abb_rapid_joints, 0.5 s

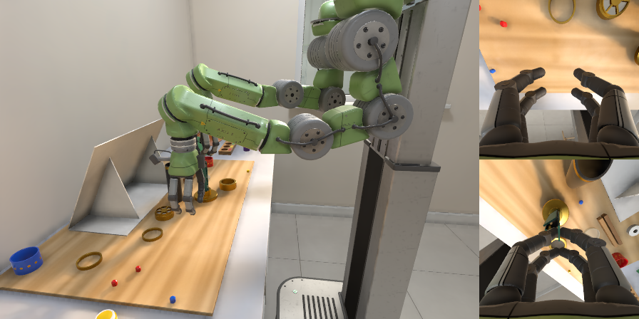R joints -25 -4 93 20 52 -137 115, 498 -3 971, 1 0 -100, 79 -62 1, 0, tips 18 -7 146, 18 7 146, -18 6 145, -18 -6 145. L joints 10 -25 87 50 122 145 -159, 468 265 925, 0 0 -100, -2 -100 0, 43, tips 19 30 146, 18 -30 147, -18 -30 147, -18 30 146. Torso joints 714. Base. Camera 241 830 1260, 15 -93 -34, -99 -15 -2
T_ROB_R: MoveAbsJ [-25.2,-4.5,92.7,19.7,51.7,-137.5,115.2], vmax, fine, tool0;
T_ROB_R: g_MoveTo 0.0;
T_ROB_R: Set_thumb [18.4,-6.7,146.0];
T_ROB_R: Set_index [18.4,7.3,146.2];
T_ROB_R: Set_middle [-18.4,5.5,145.0];
T_ROB_R: Set_ring [-18.4,-5.5,145.0];
T_ROB_L: MoveAbsJ [9.9,-24.8,86.6,49.6,122.2,145.0,-158.8], vmax, fine, tool0;
T_ROB_L: g_MoveTo 43.5;
T_ROB_L: Set_thumb [18.7,29.7,146.5];
T_ROB_L: Set_index [18.4,-29.8,146.5];
T_ROB_L: Set_middle [-18.4,-29.7,146.5];
T_ROB_L: Set_ring [-18.4,29.8,146.4];
Set_torso [714.4];
Set_base [0.0,0.0,0.0];

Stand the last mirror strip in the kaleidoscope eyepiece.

T_ROB_R: MoveAbsJ [-25.2,-4.6,92.1,20.8,52.0,-138.0,115.6], vmax, fine, tool0;
T_ROB_R: g_MoveTo 0.6;
T_ROB_R: Set_thumb [18.4,2.8,141.4];
T_ROB_R: Set_index [18.4,-7.3,139.6];
T_ROB_R: Set_middle [-18.4,-6.2,138.9];
T_ROB_R: Set_ring [-18.4,6.3,138.9];
T_ROB_L: MoveAbsJ [9.9,-24.9,87.2,49.2,121.9,145.5,-159.1], vmax, fine, tool0;
T_ROB_L: Set_thumb [18.8,29.5,146.4];
T_ROB_L: Set_ring [-18.4,30.4,146.3];
Set_torso [711.7];
Set_base [-0.1,0.1,0.0];
